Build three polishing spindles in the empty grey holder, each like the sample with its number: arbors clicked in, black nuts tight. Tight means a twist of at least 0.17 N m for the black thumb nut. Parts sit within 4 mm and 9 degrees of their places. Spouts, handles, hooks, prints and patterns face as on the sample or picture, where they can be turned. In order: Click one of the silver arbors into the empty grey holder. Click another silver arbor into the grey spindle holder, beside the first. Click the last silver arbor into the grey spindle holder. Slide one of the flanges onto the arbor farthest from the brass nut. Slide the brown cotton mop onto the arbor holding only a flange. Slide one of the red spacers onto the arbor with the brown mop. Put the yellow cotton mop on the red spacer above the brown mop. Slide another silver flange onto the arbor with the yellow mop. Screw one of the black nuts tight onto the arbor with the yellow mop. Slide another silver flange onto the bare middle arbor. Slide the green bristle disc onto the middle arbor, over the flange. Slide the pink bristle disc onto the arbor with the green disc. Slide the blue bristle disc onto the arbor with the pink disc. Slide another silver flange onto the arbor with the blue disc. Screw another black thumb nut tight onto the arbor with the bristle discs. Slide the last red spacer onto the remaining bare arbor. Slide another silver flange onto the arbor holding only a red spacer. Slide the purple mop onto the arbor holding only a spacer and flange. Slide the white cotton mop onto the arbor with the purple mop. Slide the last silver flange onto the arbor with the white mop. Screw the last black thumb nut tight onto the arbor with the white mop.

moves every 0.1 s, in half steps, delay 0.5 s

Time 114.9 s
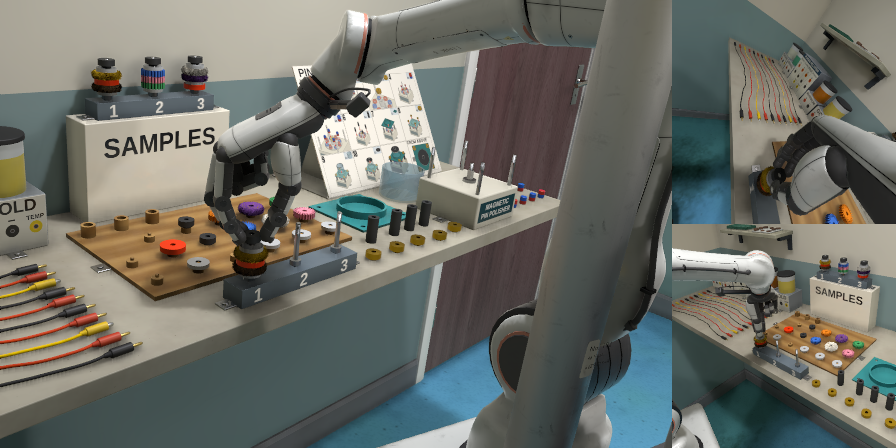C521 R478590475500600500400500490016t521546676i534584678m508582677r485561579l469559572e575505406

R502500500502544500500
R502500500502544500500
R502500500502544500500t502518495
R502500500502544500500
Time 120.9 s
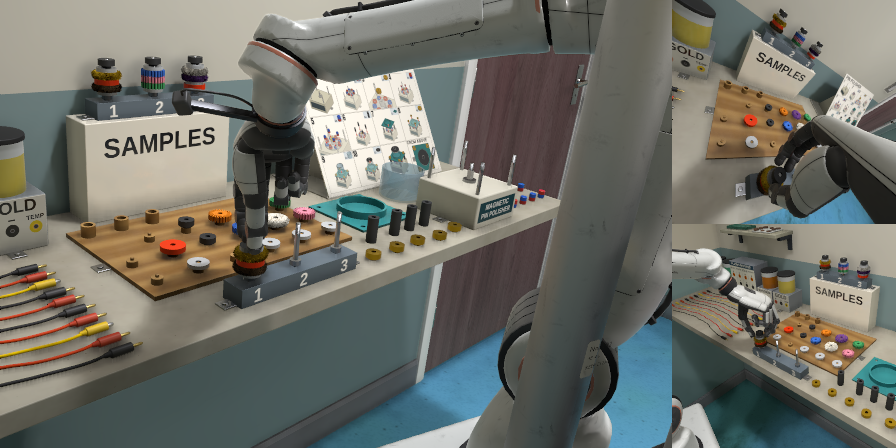C521 R479591475502600499468501595031t522540677i534592678m509592678r486557593l470555584e587506405

R502498502498458504500
R502498502498458504500
R500498502498458504500
R500498502498456504500
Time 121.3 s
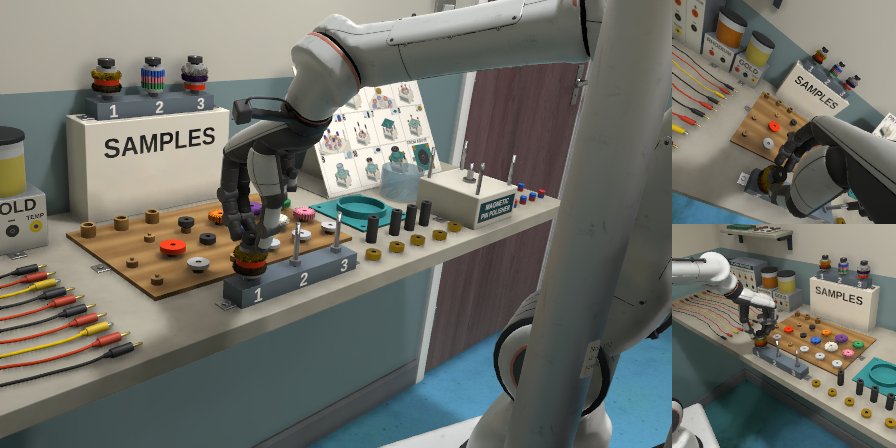C521 R479591474502600500433501574031t522540677i534592678m509592678r486557593l470555584e590508399

R500498502498454502500
R498498502498454502500
R498498502498454502500
R500498502498450502500
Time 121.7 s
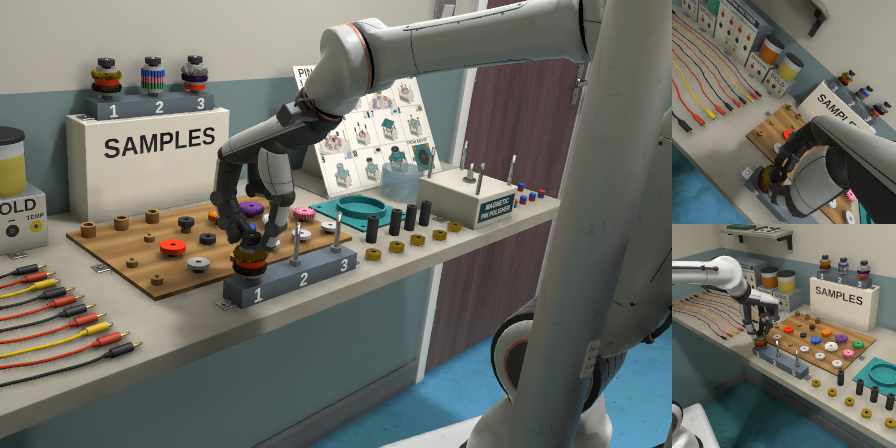C521 R479591475501600500413501549031t522540677i534592678m509592678r486557593l470555584e586507398

R500498500498440502500
R500500500498434502500
R500500502496428500500
R500500502496420500500
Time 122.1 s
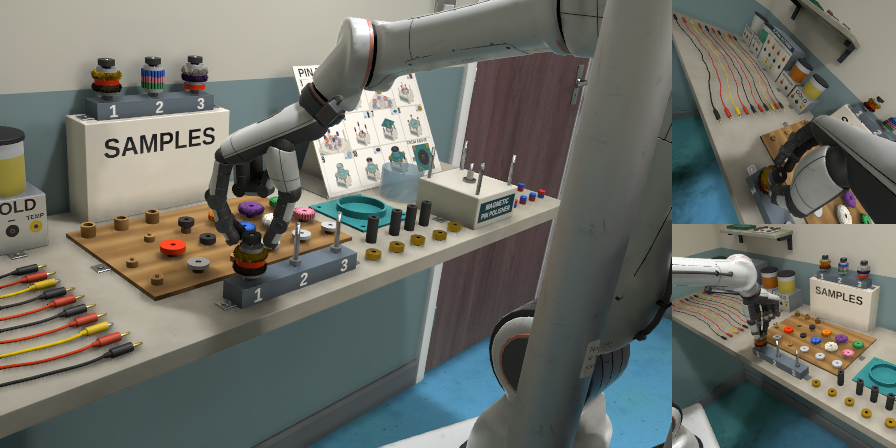C521 R478591475501600501401501516031t522540677i534592678m509592678r486557593l470555584e580506401

R500500500496412500500
R500500500496406498500
R500500500498404498500
R500500500498416498500
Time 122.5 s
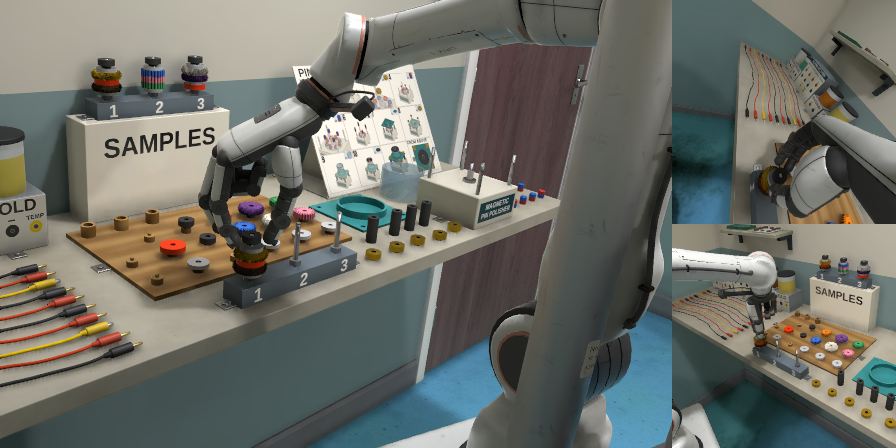C521 R478591474500600502405500470031t522540677i534592678m509592678r486557593l470555584e570504412

R500500498496434496500
R500500500496462496500
hold
hold
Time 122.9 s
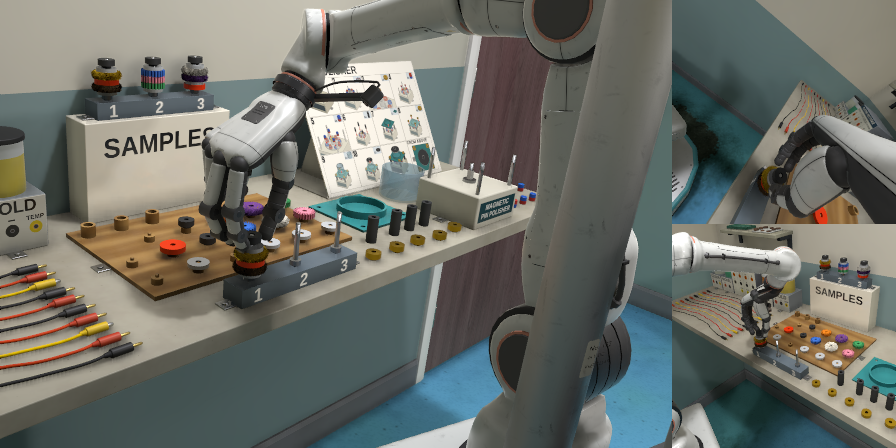C521 R478591474499600501445500417031t522540677i534592678m509592678r486557593l470555584e556507428

R504500498500500498500
hold
R502498498500502500500t500504500i500496500m500496500
R502498500500508500500t500505500i500495500m500495500
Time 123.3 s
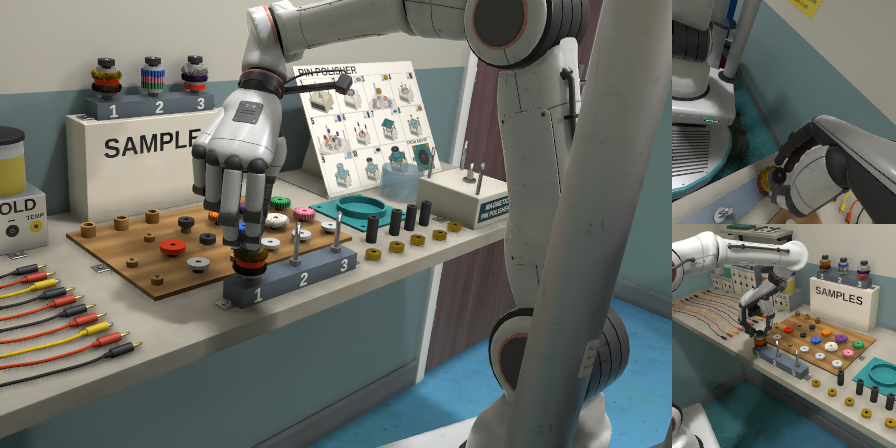C521 R478591474499600500483500401031t522540677i534592678m509592678r486557593l470555584e548510434

R502498500500512500500t499505500i500495500m500495500
R502498498500514500500t499500500i500495500m500495500
R502498498500516500500i500495500m500495500
R504498498500520500500i500499500m500495500
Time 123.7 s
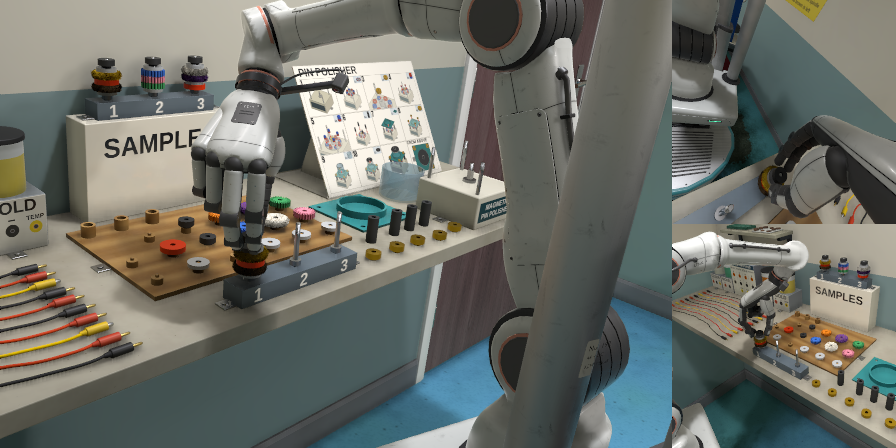C521 R478592474500600500484500401030t522541677i534592678m509592678r486557593l470555584e548510434

R504498500502530502500m500495500
R504498502502546502500t501507499i499496499m500498499
R504498502500562500500t502514497i499492498m500495497r500500497l500501497
R504500500502580500500t502520494i498490497m499491495r500500496l501501496
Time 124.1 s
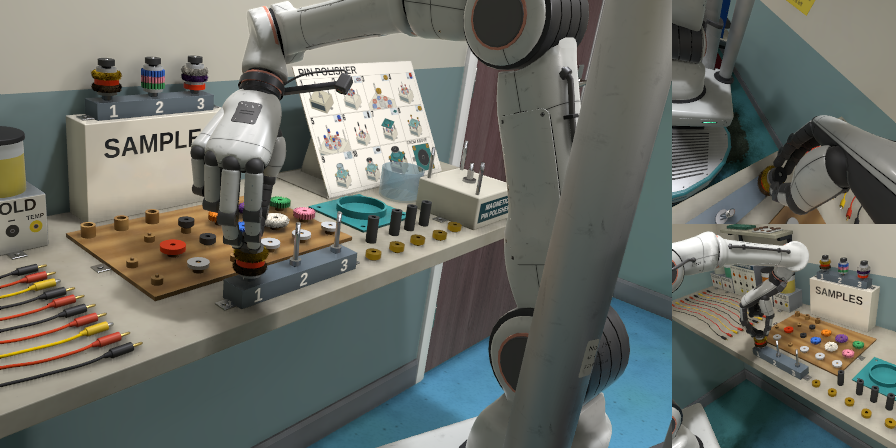C521 R478591474501600500475500403022t521543677i534586678m509585678r486557593l470555584e550509433

R504498500502592502500t503519494i498490497m499490495r500500496
R504498500504590502500r500500496l501501496
R504498500504584502500r500500496
R504498500504578502500r500501496l501501497
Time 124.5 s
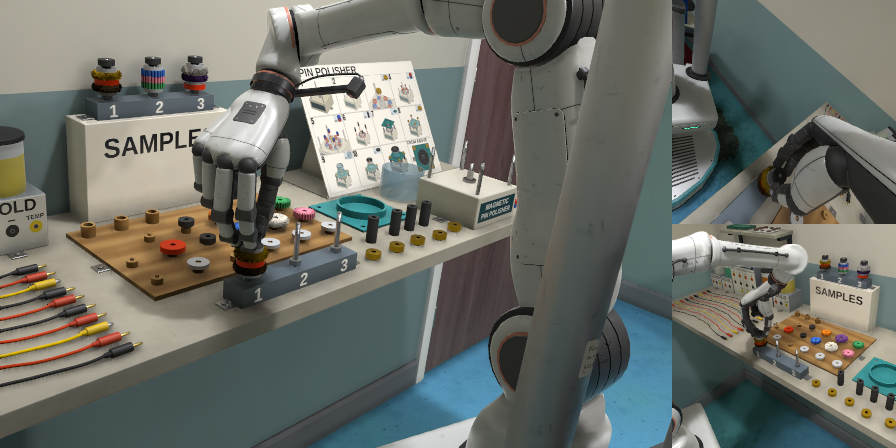C521 R478591474501600500449500414019t520544677i534585678m509584679r486557593l470555584e556507428

R504498500504568502500r500501496l500501497
R504498500504560500500
R504498498504554500500r500501496l500501497
R504500498502552498500
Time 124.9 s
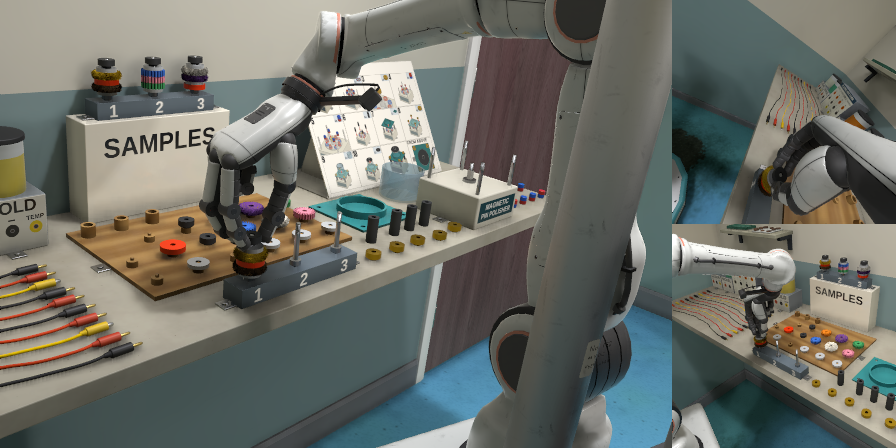C521 R478592475501600499407501463017t520545676i534584678m508584678r486557588l470557579e570504412

R504500500502550498500r499501497l500501497
R502500500502544500500
R502500498502542498500i498489496r499502498
R502500498502544498500
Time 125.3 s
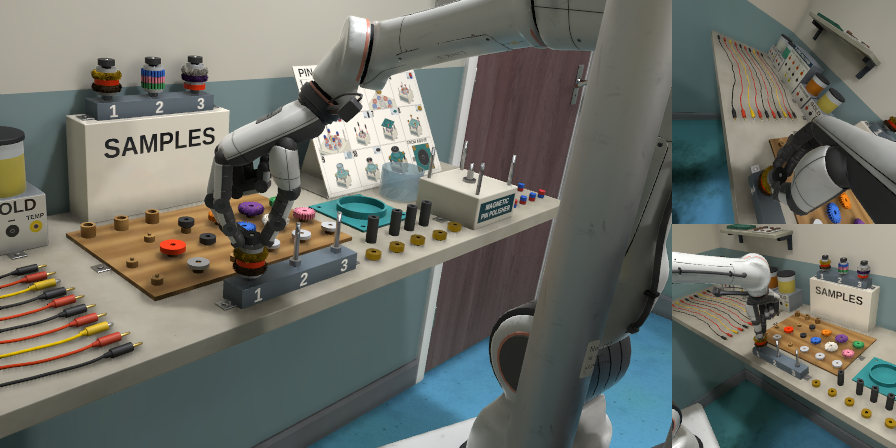C521 R478592475500600499401500512017t520545676i534584678m508584678r486558583l470558575e580506401

R502500498502544498500
R504498498502542498500
R502500500502544498500
R502500500500546498500
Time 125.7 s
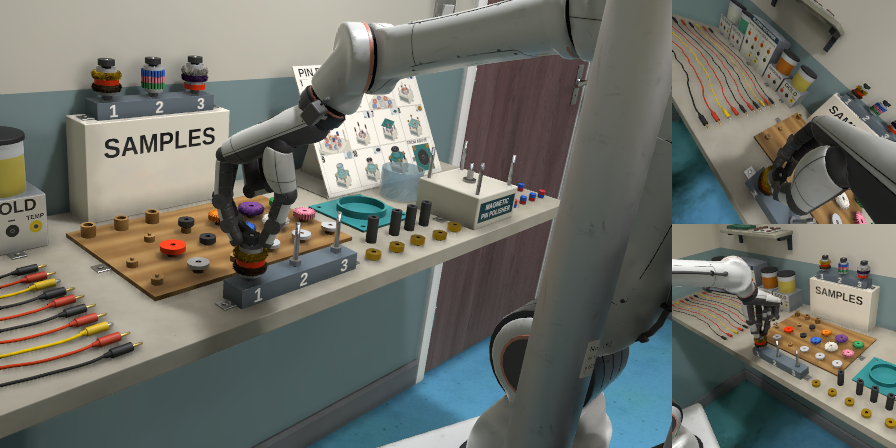C521 R478591475499600499411500546017t520546676i534584678m508584678r486559580l469559572e587507398

R502498500500546498500
R502500500500550496500
R502498498500562496500
R502498500500576498500
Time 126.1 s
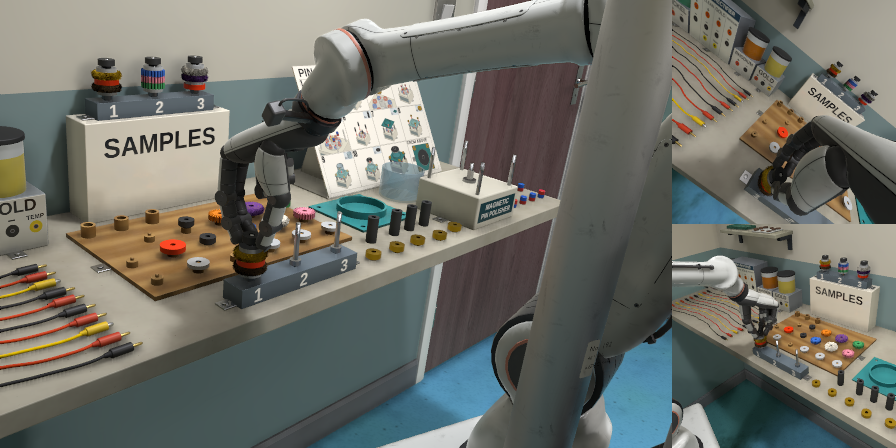C521 R479591475499600500431500573017t520546676i535584678m508584678r485560579l469559572e591508399

R502498500500584498500
R502498500500596496500
R500498500500604496500
R500498500498610496500m500493497
